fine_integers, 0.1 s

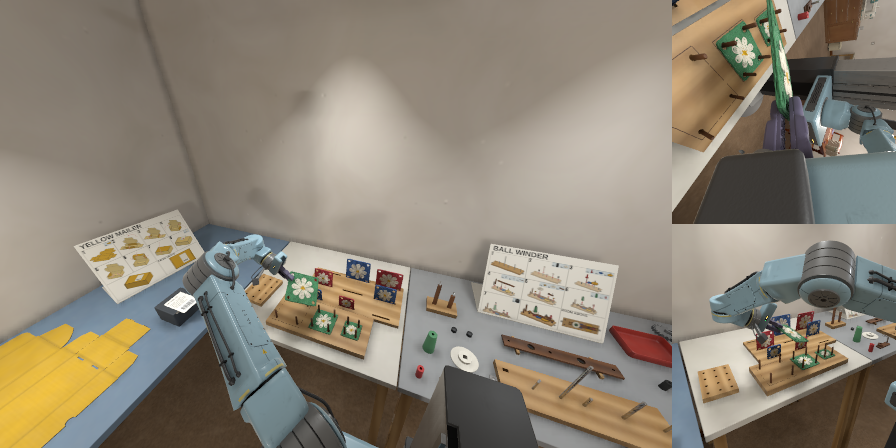R 355 -443 211, -87 12 -49, -47 12 87, 6. Base. Camera -29 99 817, 30 -82 -50, -94 -34 0
35496,-44335,21086,14250,-17270,-9653,567,0,0,0

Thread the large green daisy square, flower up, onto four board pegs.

36387,-42121,17771,14627,-13449,-8893,0,9,-1,-2
